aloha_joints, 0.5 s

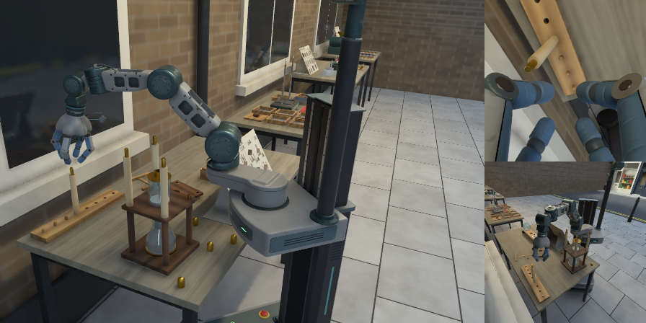R joints 50 -23 38 64 1 67 -93, 629 -375 286, 16 -9 -98, 44 90 -1, 40, tips 0 -29 157, 29 0 158, 0 29 158, -30 0 158. Torso joints 594. Base. Camera 622 1020 835, -39 -84 -39, -92 40 6
[0.881, -0.396, 0.669, 1.116, 0.014, 1.177, -1.617, 0.25, 0.000, -0.029, 0.157, 0.029, 0.000, 0.158, 0.000, 0.029, 0.158, -0.030, 0.000, 0.158, 0.594, 0.000, 0.000, 0.000]

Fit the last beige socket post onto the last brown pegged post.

[0.856, -0.264, 0.873, 0.890, 0.000, 1.182, -1.635, 0.25, 0.000, -0.030, 0.157, 0.029, 0.000, 0.158, 0.000, 0.029, 0.158, -0.029, 0.000, 0.158, 0.594, 0.000, 0.000, 0.000]
